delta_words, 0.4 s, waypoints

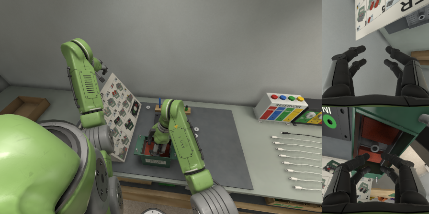R -32 624 313, -30 95 -8, 22 -1 -98, 25, tips 18 -20 147, 18 21 146, -18 20 147, -18 -20 147. L -331 425 614, -19 77 61, -73 31 -61, 46, tips 18 31 147, 18 -31 147, -18 -31 147, -18 31 147. Base. Camera 1560, 0 74 67, 100 0 0

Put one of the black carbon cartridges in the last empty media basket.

R right 3 up 90 tipaway 1 close 1t500500500i500500500m500500500r500500500 L right 3 up 1 near 1 tipaway 0 open 1t500501500i500500500m500500500r500500500 B500500500
